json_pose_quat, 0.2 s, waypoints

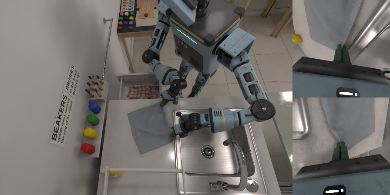R 434 133 933, 60 -10 -79, 72 -35 60, 3. L 521 333 938, 53 -23 -81, -73 35 -58, 2. Base. Camera 711 498 1975, -20 -41 -89, -79 61 -11
{"right": {"position": [0.434, 0.133, 0.933], "rotation": [0.221, 0.785, 0.528, 0.237], "gripper": 0.003}, "left": {"position": [0.521, 0.333, 0.938], "rotation": [0.173, -0.511, 0.804, -0.251], "gripper": 0.002}, "base": [0.000, 0.000, 0.000]}

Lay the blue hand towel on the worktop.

{"right": {"position": [0.433, 0.133, 0.934], "gripper": 0.012}, "left": {"position": [0.521, 0.333, 0.939], "gripper": 0.013}}
